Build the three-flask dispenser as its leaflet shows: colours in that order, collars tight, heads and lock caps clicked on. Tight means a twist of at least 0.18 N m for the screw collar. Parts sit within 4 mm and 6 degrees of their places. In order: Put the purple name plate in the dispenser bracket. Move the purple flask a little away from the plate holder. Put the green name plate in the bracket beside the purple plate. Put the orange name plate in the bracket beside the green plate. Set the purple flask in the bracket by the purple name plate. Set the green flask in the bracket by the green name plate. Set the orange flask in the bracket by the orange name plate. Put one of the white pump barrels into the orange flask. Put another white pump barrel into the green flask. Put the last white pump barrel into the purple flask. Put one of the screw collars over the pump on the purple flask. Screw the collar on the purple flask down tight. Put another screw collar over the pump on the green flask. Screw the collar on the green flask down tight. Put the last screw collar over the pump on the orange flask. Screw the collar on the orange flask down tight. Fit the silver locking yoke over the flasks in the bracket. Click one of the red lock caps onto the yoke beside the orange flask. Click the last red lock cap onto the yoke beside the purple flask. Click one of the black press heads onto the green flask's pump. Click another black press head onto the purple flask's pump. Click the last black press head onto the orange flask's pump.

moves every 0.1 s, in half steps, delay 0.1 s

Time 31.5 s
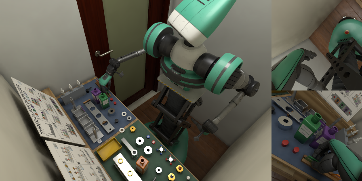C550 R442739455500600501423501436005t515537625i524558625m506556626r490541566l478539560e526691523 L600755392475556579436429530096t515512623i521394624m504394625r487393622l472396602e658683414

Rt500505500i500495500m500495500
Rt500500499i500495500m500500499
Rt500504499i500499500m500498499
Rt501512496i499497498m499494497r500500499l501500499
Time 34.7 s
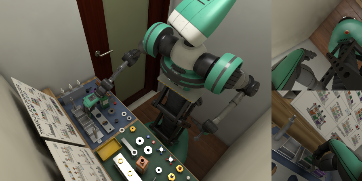C550 R422726399471596498425476438000t515541625i524554625m507554626r490543556l478541551e485696495 L600755392475556579436429530096t515512623i521394624m504394625r487393622l472396602e658683414

R499510502508488496500
R501510503505490498500
R502510501
R501510498
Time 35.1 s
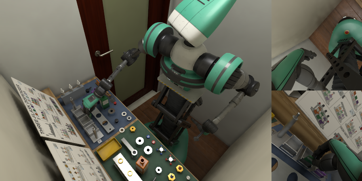C550 R422728400472596499429479433000t515541625i524554625m507554626r490543556l478541551e484695496 L600755392475556579436429530096t515512623i521394624m504394625r487393622l472396602e658683414

R501510498
R503506499
R506504496499502502500
R507504494497506503500
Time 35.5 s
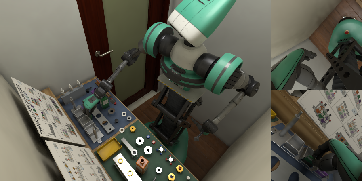C550 R423730399472596499429479433000t515541625i524554625m507554626r490543556l478541551e485695495 L600755392475556579436429530096t515512623i521394624m504394625r487393622l472396602e658683414

R503508497495508502500
R498510499494508500500
R494510500494506498500
R492508499493502495500
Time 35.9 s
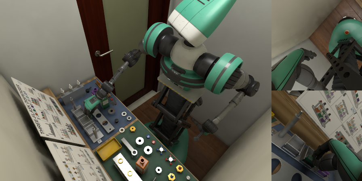C550 R423732399471596498426476437000t515541625i524554625m507554626r490543556l478541551e487697495 L600755392475556579436429530096t515512623i521394624m504394625r487393622l472396602e658683414

R490506498495500496500
R492506499497500497500t503521491i497489495m498488493l500501500
R494508498
R499510497
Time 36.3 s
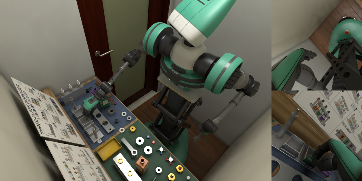C550 R421733399474596495425476438000t515541625i523554625m506554626r490543556l478542551e487697494 L600755392475556579436429530096t515512623i521394624m504394625r487393622l472396602e658683414

R500508500499492502500
R500506500502482501500
R496506499504486495500
R494506500505496487500
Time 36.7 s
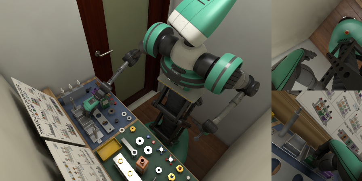C550 R421735399474596494430477433000t515541625i523554625m504554626r490543556l478542551e485695496 L601755392475556579436429530096t515512623i521394624m504394625r487393622l472396602e658683414

R492508499506504479500
R490508498506506472500
R490506498505504474500
R494502500505500481500
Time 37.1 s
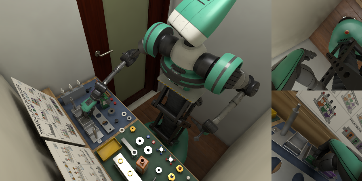C550 R420737398491600498426492434000t515541625i523554625m504553625r490543556l478542551e481694491 L600755392475556579436429530096t515512623i521394624m504394625r487393622l472396602e658683414

R496500500504500491500
R498500499
hold
hold
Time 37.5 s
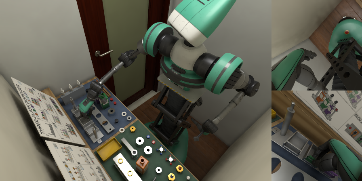C550 R420737399497600500425498434000t515541625i523554625m504553625r490543556l478542551e479693490 L600755392475556579436429530096t515512623i521394624m504394625r487393622l472396602e658683414

Rt502520492i499490496m501489495
R500500500501498498500t501509497i499496498m501495498
Rt500499500i499500500m499500500
R500500500502502501500i499501500m499501500
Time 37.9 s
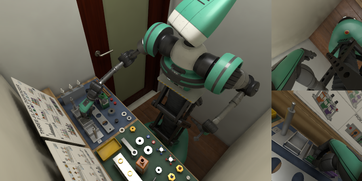C550 R420737399498600500426498433000t515540625i523555625m505554626r490543556l478542551e479693490 L600755392475556579436429530096t515512623i521394624m504394625r487393622l472396602e658683414

R500498500t500499500i500502500m499502500
R500494500500500500500t500499500i500502500m500502500
R500476500t500497500i500504500m499504500
R499458502i500502500m500502499r500499502l500499501
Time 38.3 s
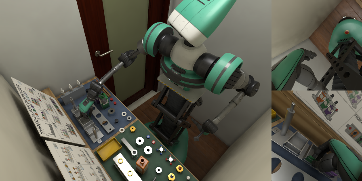C550 R420735399497600501425499433005t515537625i523558625m504557626r490543556l478542551e479693490 L600755392475556579436429530096t515512623i521394624m504394625r487393622l472396602e658683414

R499442508t500493499i501507500m501506499l500498504
R499434519i501504500r500498506l500499503
R501432543m501504500r500499504l501499505
R503436567t500498500e493460564
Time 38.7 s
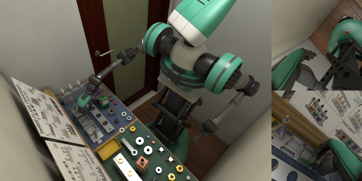C550 R419722403497600500425498434016t515531624i523563625m505562625r490541561l478540555e477689494 L600755392475556579436429530096t515512623i521394624m504394625r487393622l472396602e658683414

R503446584501502498500m501501500r500500502
R502456592r500500502l500500502
R500466596r500500502
R502472597501500498500r500500502l500500502
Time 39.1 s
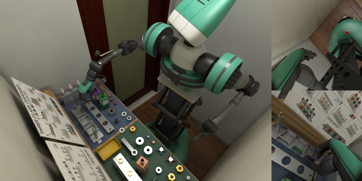C550 R420712422498600500424498435018t515530624i524563625m506563625r490541563l478540558e479679512 L600755392475556579436429530096t515512623i521394624m504394625r487393622l472396602e658683414

R503480599r500500502
R502486601
R500494603501502498500r500499501l501499501
R499500604r500499501
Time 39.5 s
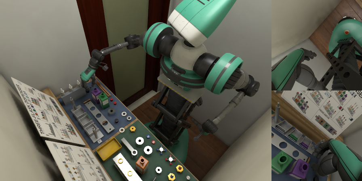C550 R421709446498600500424499435018t515530624i524563625m506563625r490540565l479539560e492679523 L601755392475556579436429530096t515512623i521394624m504394625r487393622l472396602e658683414

R501508605
R501516605
R501528601
R501538594503502497500
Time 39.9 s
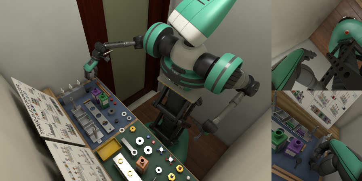C550 R421712466499600500424499435018t515530624i524563625m506563625r490540566l479539560e507683527 L600755392475556579436429530096t515512623i521394624m504394625r487393622l472396602e658683414

R501554582
R502564563
R501560537500500500500
R500546517
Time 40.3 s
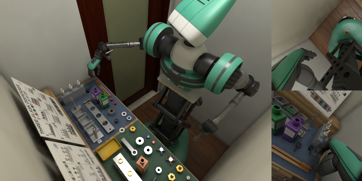C550 R422724479500600501424501436018t515530624i524563625m506563625r490540566l479539560e516686527 L600755392475556579436429530096t515512623i521394624m504394625r487393622l472396602e658683414

R500526504
R500508500
hold
hold
R500514500
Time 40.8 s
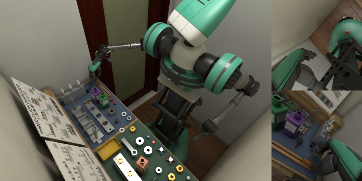C550 R422728480500600501424501436018t515530624i524563625m506563625r490540566l479539560e517686527 L600755392475556579436429530096t515512623i521394624m504394625r487393622l472396602e658683414

R498530499
R498538499
R500538500t500502500i500498500m500498500
R500536500t500505500i500496500m500496500
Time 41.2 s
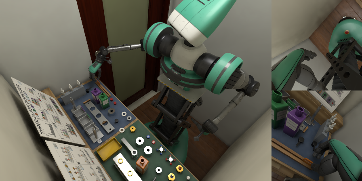C550 R422734480500600501424501435018t515530624i524563625m506563625r490540566l479539560e517688526 L600755392475556579436429530096t515512623i521394624m504394625r487393622l472396602e658683414

R500528500i500496500m500496500
R500516500t500504500i500496500m500496500
Rt500504500i500495500m500496500
R500500500t500504500m500496500
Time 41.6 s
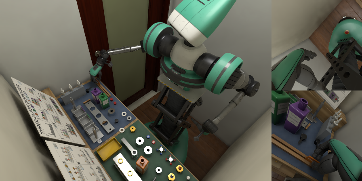C550 R422739480500600501424501435008t515536624i524558625m506558625r490540566l479539560e517689525 L600755392475556579436429530096t515512623i521394624m504394625r487393622l472396602e658683414

Rt500504500i500495500m500495500
Rt500504500i500495500m500495500
Rt500499500i500498500m500498500
Rt501508497i499497498m500498498r500500499l500500499
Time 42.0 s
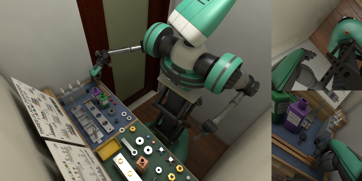C550 R422739480500600501424501435001t515537625i524553626m506554626r490540566l479539560e517689525 L600755392475556579436429530096t515512623i521394624m504394625r487393622l472396602e658683414

Rt502517493i498494496m499495496r500500497l500500497
Rt503523490i498491496m499492495l501500497
Rt502520492r500500497
R500488500r500500497l501501497
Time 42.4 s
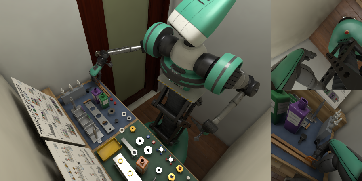C550 R422739480500600501424501435000t515540623i524554625m506554624r490540563l479539557e518689525 L600755392475556579436429530096t515512623i521394624m504394625r487393622l472396602e658683414

R501468498i497490496
R501444496r500500497l500500498
R502426490499500502500r500500497l500500498
R502414477500502504500
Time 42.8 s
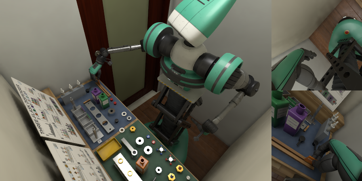C550 R422730479500600501423500436000t515540624i523554625m506554624r490540560l479539555e517687526 L600755392475556579436429530096t515512623i521394624m504394625r487393622l472396602e658683414

R506410462500502504500r500501498l500501498
R510416446499500504500
R511426431498498506500
R511440419499500508500r499501499l500501499
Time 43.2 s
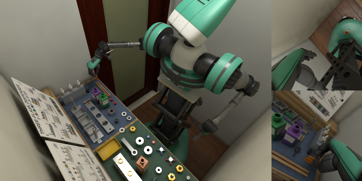C550 R423712470496600500423497436000t515540624i523554625m506554624r490541558l479540552e512685527 L601755392475556579436429530096t515512623i521394624m504394625r487393622l472396602e658683414

R514452411499500508500e455488496
R516462406498500506500
R515472403497500507500r500501499l500501499
R514480401499500508500
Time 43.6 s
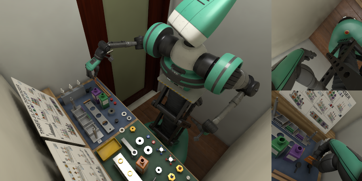C550 R426702448489599499423491436000t515540624i523554625m506554624r490541557l478541552e501683525 L600755392475556579436429530096t515512623i521394624m504394625r487393622l472396602e658683414

R516490399499500508500
R517498397497500507500
R517504397496500509500
R516510399496500509500e435490450
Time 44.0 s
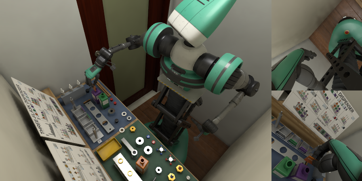C550 R428700429484599499424487436000t515540624i523554625m506554624r490542556l478542551e485677519 L600755392475556579436429530096t515512623i521394624m504394625r487393622l472396602e658683414

R516516401497500507500e448514433
R516524401497500507500e466538421
R515532403497500507500e482554412
R517540404497500507500
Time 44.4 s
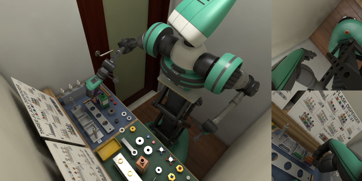C550 R431704408478597498425482437000t515540624i523554625m506554624r490542556l478542551e477684503 L600755392475556579436429530096t515512623i521394624m504394625r487393622l472396602e658683414

R517548408498498506500
R516558418498498506500
R513570430498500506500
R510570450498500506500
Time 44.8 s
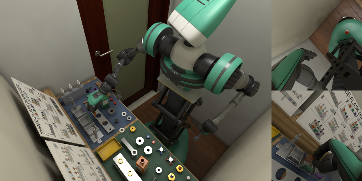C550 R434715389473596498426478437000t515540624i523554625m506554624r490542556l478542551e479694487 L600755392475556579436429530096t515512623i521394624m504394625r487393622l472396602e658683414

R506558472
R504540489
R501518496
hold
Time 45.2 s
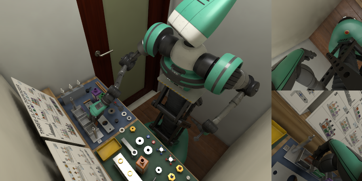C550 R435726384471596497426476437000t515540624i523554625m506554624r490542556l478542551e481697485 L600755392475556579436429530096t515512623i521394624m504394625r487393622l472396602e658683414

hold
hold
R501502503500498500500
R501506503501496498500
R501510503501496496500
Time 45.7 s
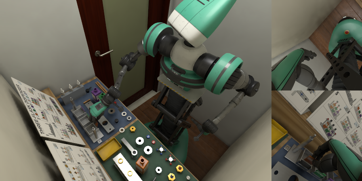C550 R435727384471596497427476436000t515540624i523554625m506554624r490542556l478542551e482697485 L600755392475556579436429530096t515512623i521394624m504394625r487393622l472396602e658683414

R502510501
R500510500
R500508500
R500508500
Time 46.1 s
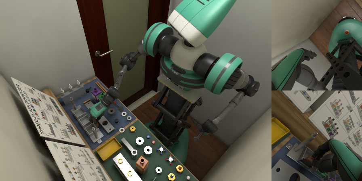C550 R435729384473596497428477435000t515540624i523554625m506554624r490542556l478542551e482697486 L600755392475556579436429530096t515512623i521394624m504394625r487393622l472396602e658683414

R503508499499500502500
R506506496497502503500
R507504494495506502500
R501506496495510502500
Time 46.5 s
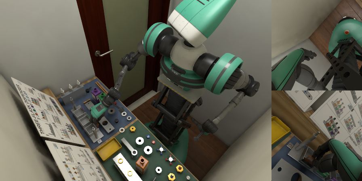C550 R436730383472596496427476436000t515540624i523554625m506554624r490542556l478542551e483698485 L600755392475556579436429530096t515512623i521394624m504394625r487393622l472396602e658683414

R496510499494508500500
R494510500494504498500
R492506499495502496500
R490506498495502496500
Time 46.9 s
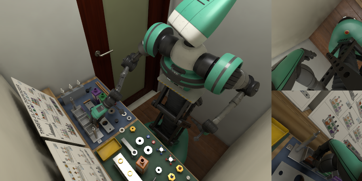C550 R435732383472596493424474441000t515540624i523553625m506554624r490542556l478542551e485699485 L600755392475556579436429530096t515512623i521394624m504394625r487393622l472396602e658683414

R492506499495500496500
R496508499
R498510499500498500500
R500508500501488503500
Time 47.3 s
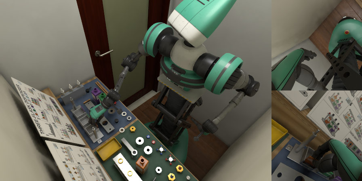C550 R434734383474596491423474441000t514541624i523553625m506554625r490542556l478542551e485699485 L600755392475556579436429530096t515512623i521394624m504394625r487393622l472396602e658683414

R500506500502480501500
R496506499503488493500
R494508498506500483500t502518493i498489495r500501500
R490508498507506477500e482488480
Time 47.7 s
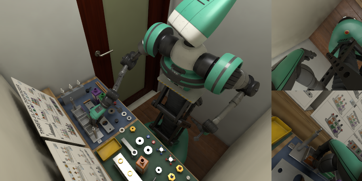C550 R434735383478597491428477434000t515541624i523554625m506554625r490542556l478542551e482697486 L600755392475556579436429530096t515512623i521394624m504394625r487393622l472396602e658683414

R490508498508504473500
R492506499507502477500
R496504500506502483500
R497500501504500491500
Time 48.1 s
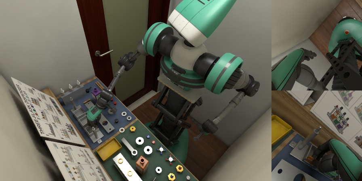C550 R433737383495600496423494436000t515540624i524553625m506554625r490543556l478542551e479695482 L600755392475556579436429530096t515512623i521394624m504394625r487393622l472396602e658683414

hold
hold
hold
Rt501509497i498495498m500496498
Rt500501500i500499500m500499500
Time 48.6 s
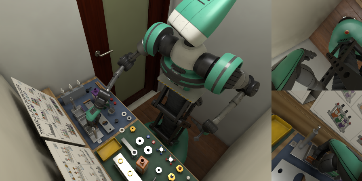C550 R433737383497600498423496436000t515540624i524553625m506554625r490543556l478542551e478695482 L600755392475556579436429530096t515512623i521394624m504394625r487393622l472396602e658683414

Rt500499500i500501500m500501500
Rt500499500i500502500m500502500
R500498500t500498500i500502500m500502500
R500494500t500498500i500503500m500503500
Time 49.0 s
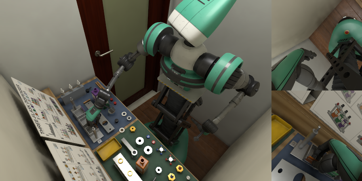C550 R433737383497600498423496436003t515538624i524556625m506556625r490543556l478542551e478695482 L600755392475556579436429530096t515512623i521394624m504394625r487393622l472396602e658683414

R500476500t500495500i500505500m500505500r500499502l501498502
R499458502t500498500i500503500m500502500r500498506l500499502
R498448516t500493500i500507500m500506500r500499505l501498506
R497446535t501489500i500511500m500511500r500499503l500500504
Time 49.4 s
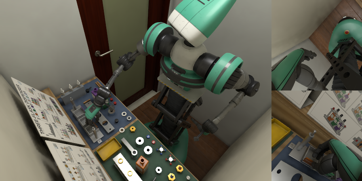C550 R432730384497600497423496436012t514534624i524560625m506560625r490541561l478540554e477693483 L600755392475556579436429530096t515512623i521394624m504394625r487393622l472396602e658683414

R495444560t501484500i500516500m500516500r500500502l500499502
R492444578503498499500t500482500i500518500m500518500r500500502l500500502
R490448588503496499500t500482500i500517500m500517500r500500502
R490452590503496499500r500500502
